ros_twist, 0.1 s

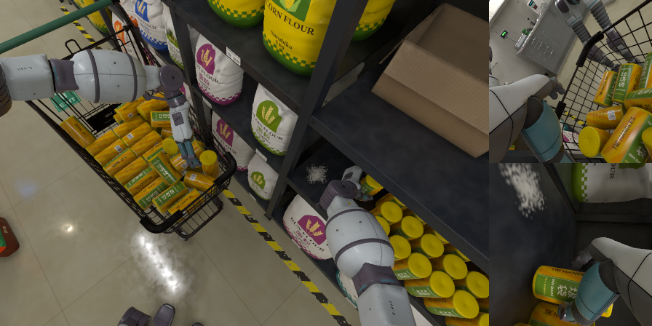R 878 -503 790, 25 -78 -57, 95 31 -1, 50, tips 21 21 153, 30 93 155, 6 90 154. L 719 151 856, 16 -24 -96, 82 57 -1, 119, tips 21 36 139, 30 -151 139, 5 -151 140. Base. Camera 349 -226 1675, 42 19 -89, 44 -90 2

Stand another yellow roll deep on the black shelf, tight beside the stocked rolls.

right_twist: {linear: {x: 0.015, y: -0.027, z: -0.014}, angular: {x: 0.00, y: 0.00, z: 0.04}}
right_gripper: {position: 0.035}
right_thumb: {thumb_x: 0.000, thumb_y: 0.000, thumb_z: 0.000}
right_index: {index_x: 0.000, index_y: 0.000, index_z: 0.000}
right_middle: {middle_x: 0.000, middle_y: 0.000, middle_z: 0.000}
left_twist: {linear: {x: -0.003, y: 0.011, z: -0.011}, angular: {x: 0.04, y: 0.00, z: 0.09}}
left_gripper: {position: 0.119}
left_thumb: {thumb_x: -0.001, thumb_y: -0.004, thumb_z: 0.010}
left_index: {index_x: 0.001, index_y: 0.023, index_z: 0.019}
left_middle: {middle_x: 0.000, middle_y: 0.018, middle_z: 0.022}
cmd_vel: {linear: {x: 0.000, y: 0.000}, angular: {z: 0.00}}
